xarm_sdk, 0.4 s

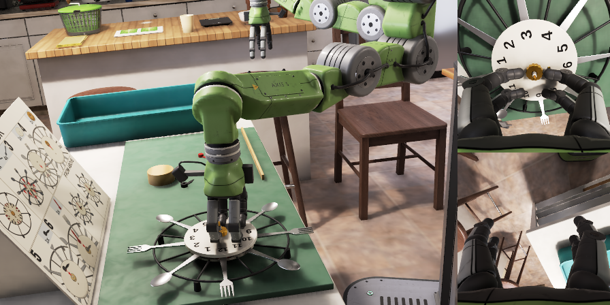R 516 -465 985, 0 0 -100, 0 100 0, 126, tips 18 -74 147, 18 74 147, -18 74 147, -18 -74 147. L 401 566 865, 0 1 -100, 9 -100 -1, 27, tips 18 22 131, 18 -22 131, -18 -21 131, -18 21 131. Base. Camera 170 1389 1362, 24 -90 -37, -97 -23 -8
right.set_servo_cartesian([516.2, -464.7, 985.2, -180.0, 0.0, 180.0])
right.set_gripper_position(850)
right.move_thumb(18.4, -73.9, 146.7)
right.move_index(18.4, 73.7, 146.7)
right.move_middle(-18.4, 73.7, 146.7)
right.move_ring(-18.4, -73.7, 146.7)
left.set_servo_cartesian([400.6, 566.3, 865.1, -179.6, 0.1, 5.1])
left.set_gripper_position(185)
left.move_thumb(18.3, 21.6, 130.8)
left.move_index(18.4, -21.8, 130.6)
left.move_middle(-18.4, -21.4, 130.6)
left.move_ring(-18.4, 21.3, 130.8)
base.move(0.0, 0.0, 0.0)

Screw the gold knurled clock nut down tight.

right.set_servo_cartesian([516.4, -464.5, 985.1, -180.1, 0.0, 180.0])
right.move_index(18.4, 73.6, 146.7)
right.move_middle(-18.4, 73.6, 146.7)
right.move_ring(-18.4, -73.6, 146.7)
left.set_servo_cartesian([410.1, 552.2, 865.7, -180.0, -0.4, 58.8])
left.set_gripper_position(184)
left.move_thumb(18.3, 21.4, 131.2)
left.move_index(18.4, -21.7, 130.7)
left.move_middle(-18.4, -21.5, 130.6)
left.move_ring(-18.4, 21.4, 130.7)
base.move(-0.2, 0.0, 0.0)
